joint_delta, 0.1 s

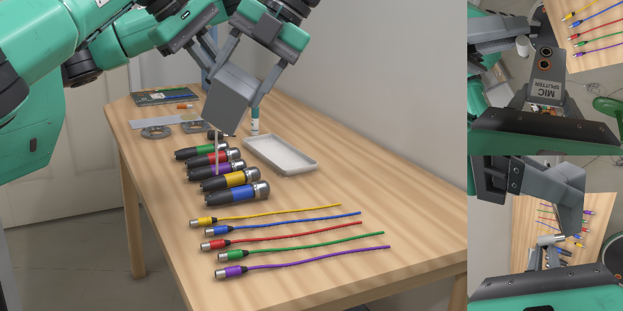R joints 103 -5 -72 98 -107 89 -56, 470 233 358, 45 38 -81, -24 -82 -51, 12. L joints 115 39 -98 86 -38 97 159, 549 158 355, -39 -37 -84, 85 20 -49, 64. Torso joints 576. Camera 893 -409 535, -48 78 -40, 85 52 0

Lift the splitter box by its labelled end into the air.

R502487484473491476420489 L500499500499501501501490
